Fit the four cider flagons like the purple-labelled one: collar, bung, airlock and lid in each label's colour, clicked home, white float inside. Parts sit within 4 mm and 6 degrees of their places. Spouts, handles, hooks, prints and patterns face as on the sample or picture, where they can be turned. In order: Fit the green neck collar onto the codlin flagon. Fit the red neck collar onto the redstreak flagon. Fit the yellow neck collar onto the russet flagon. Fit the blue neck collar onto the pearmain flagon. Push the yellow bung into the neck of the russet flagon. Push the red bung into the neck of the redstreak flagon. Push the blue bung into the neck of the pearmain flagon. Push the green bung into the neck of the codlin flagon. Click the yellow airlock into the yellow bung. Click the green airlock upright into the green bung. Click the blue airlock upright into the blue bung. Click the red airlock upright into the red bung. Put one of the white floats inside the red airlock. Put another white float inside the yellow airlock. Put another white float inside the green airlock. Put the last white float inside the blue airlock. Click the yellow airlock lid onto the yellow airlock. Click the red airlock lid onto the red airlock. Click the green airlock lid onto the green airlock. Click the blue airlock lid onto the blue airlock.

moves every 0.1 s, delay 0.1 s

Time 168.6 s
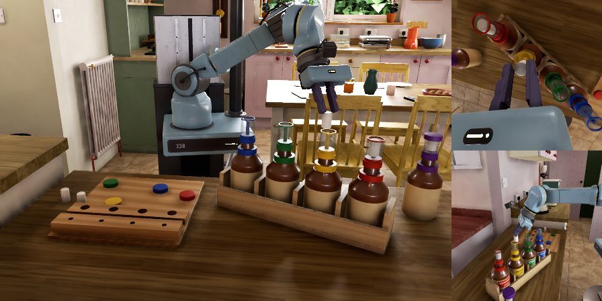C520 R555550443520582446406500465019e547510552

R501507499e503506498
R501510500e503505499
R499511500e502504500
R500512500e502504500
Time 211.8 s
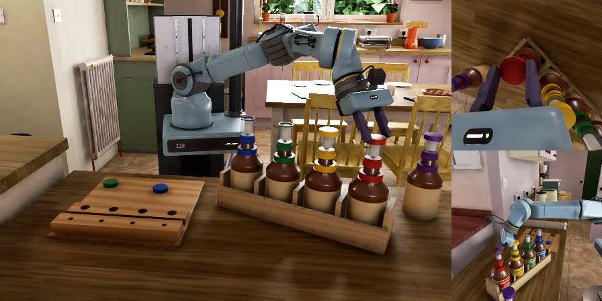C520 R574560429526580447409503459039e542525534

hold
R500520499
R500517499
R500511499
R499505499502500504510
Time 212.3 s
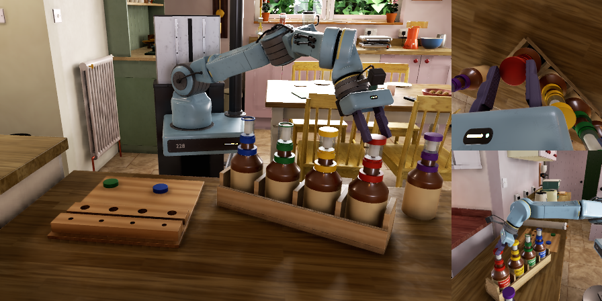C520 R574560429526580447409503459039e542525534

R499502499501500503509
R499498499
R498493500
R496492501e501499501
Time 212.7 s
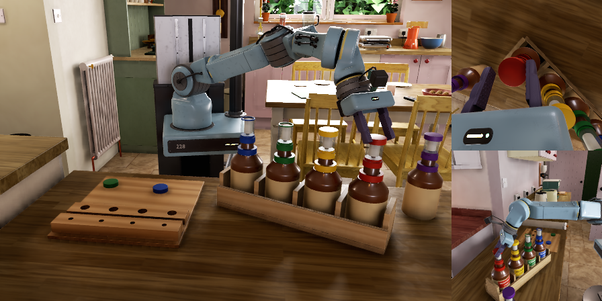C520 R574560428524582448409501459048e542525533

R493488504
R489484508501501500500
R476484513500504500500
R464489516500506501500
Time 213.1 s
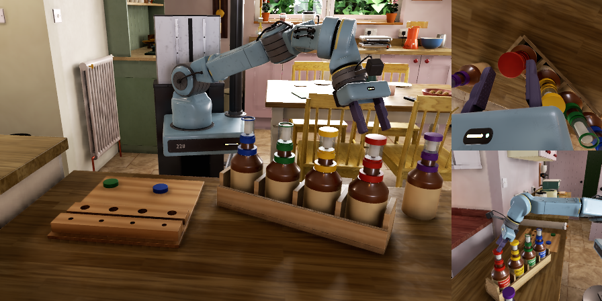C520 R571555430524582448408501460048e542522535

R456492519500507501500
R449496519500507500500
R449499519501508500500
R447501519501508500500e498481517
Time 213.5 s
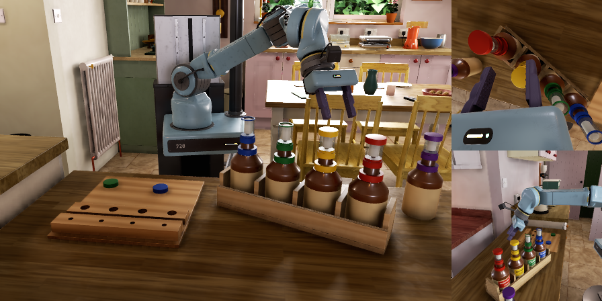C520 R553551438518582445405500469048e544510546

R448503520500508501500
R449504520500508501497
R449505519500508500500
R449507519501508500500
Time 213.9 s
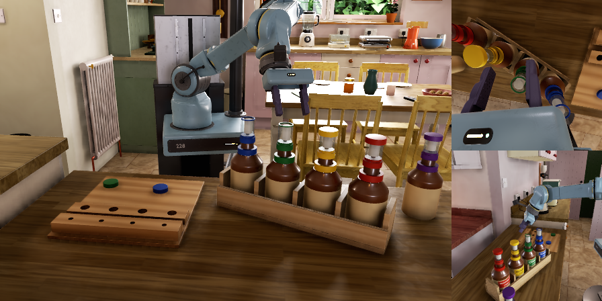C520 R530552446511582444402500480048e542502554

R450510519501508500500
R450512519500508500500
R449513519500508501500e492492499
R451513519500508501500e492494496
